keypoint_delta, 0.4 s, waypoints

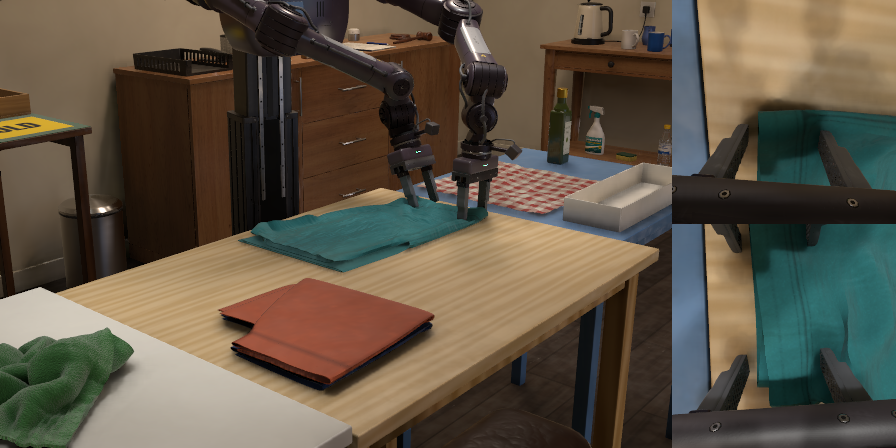R 195 563 1942, 28 91 -32, -66 -6 -75, 68. L 293 565 1856, -4 100 -4, -67 -5 -74, 67. Base. Camera 582, 0 30 95, 100 1 0

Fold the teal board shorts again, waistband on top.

R501503499 L500502500500500500500500500 B500500500
